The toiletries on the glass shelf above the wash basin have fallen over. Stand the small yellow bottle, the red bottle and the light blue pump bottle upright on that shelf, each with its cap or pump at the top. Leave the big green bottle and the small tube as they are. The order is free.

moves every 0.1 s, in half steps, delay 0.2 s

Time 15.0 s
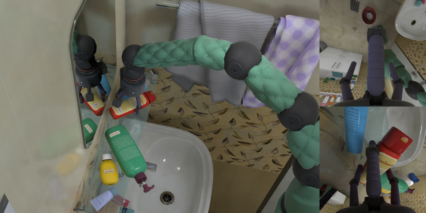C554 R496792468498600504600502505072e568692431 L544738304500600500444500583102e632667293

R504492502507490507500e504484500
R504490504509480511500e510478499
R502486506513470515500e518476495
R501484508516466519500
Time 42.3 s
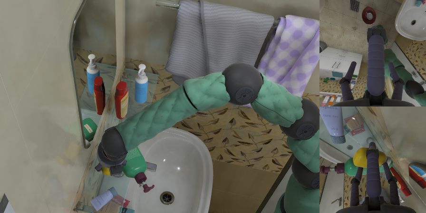C554 R482787411482594527404477514064e569681408 L544738304500600500444500583102e632667294

R525480556492464527500
R525484556495466531500
R525488556499466532500
R527492554501468534500
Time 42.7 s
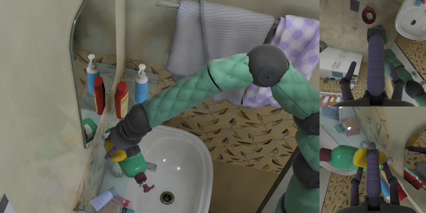C554 R486784420463592515407463495064e581675415 L544738304500600500444500583102e631667294

R527494554505472536500
R526496552507474538500
R528498550511476539500e523504516
R528498546513478539500e519510514
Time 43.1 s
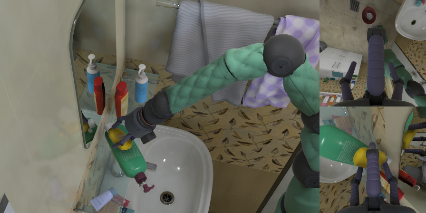C554 R490783431440580506421443476064e588672419 L544738304500600500444500583102e631667294

R530498544517482539500e513520513
R529498540521486538500e505524514
R529500536525490538500
R529502532527492538500
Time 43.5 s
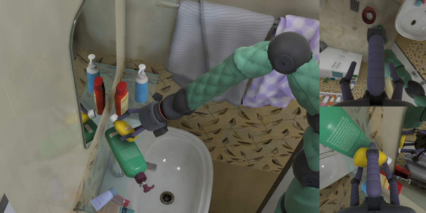C554 R495784439423564504440430462064e591674421 L544738304500600500444500583102e631667294

R527504530529494538500
R524504528529496538500
R522504526529496538500
R520506524529498538500
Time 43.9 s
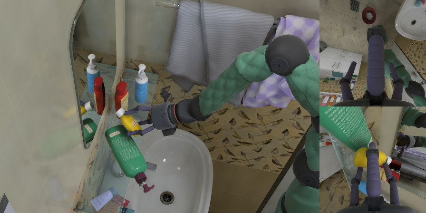C554 R499785443412546509456426449064e590680424 L544738304500600500444500583102e631667294

R518506525529500538500
R514506523529502538500
R512506523529502538500
R510506523529502538500
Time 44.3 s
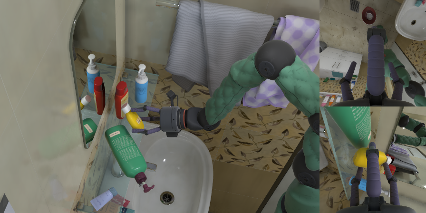C554 R501787448404524514473429435064e585690429 L544738304500600500444500583102e631667294

R510506523529504538500
R510506523529504538500
R510506521527504540500
R510506521525504540500
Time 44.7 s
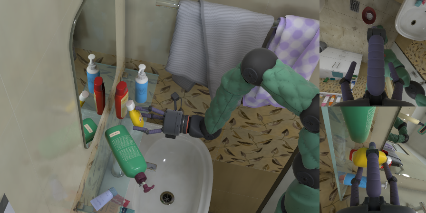C554 R502788452402500518486437423064e580705435 L544738304500600500444500583102e631667294

R512506519523506538500
R511508517521506534500
R511510513518504529500
R511512509514502521500
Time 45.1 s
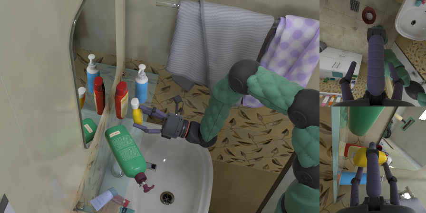C554 R504790456405475518498448415064e576721440 L544738304500600500444500583102e631667294

R508518503509502513500
R506524500
R504524500
R504520500
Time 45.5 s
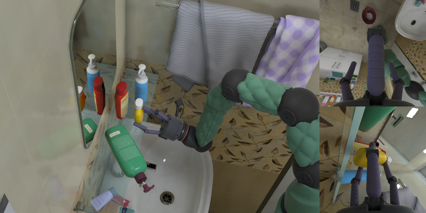C554 R505793458409462517502455411064e574731441 L544738304500600500444500583102e631667294

hold
hold
hold
hold
